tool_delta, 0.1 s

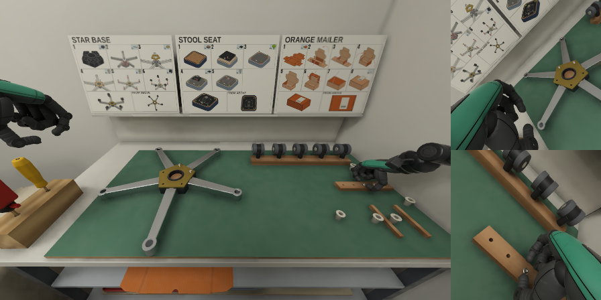R 513 414 402, 1 100 -6, -17 6 98, 11, tips 17 28 106, 18 65 107, 6 44 74, -10 40 66, -21 39 59. L -359 149 268, 0 100 0, -20 0 -98, 10, tips 17 -29 107, 18 -65 107, 7 -43 74, -10 -40 66, -21 -39 59. Base. Head 0 20. Camera 436, 0 54 84, 100 0 0

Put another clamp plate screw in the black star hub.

R500499504501500500501t500500500i500500501m500500499r500500500l499500500 L500500500500500500501t500500500i500500500m500500500r500500500l500500500
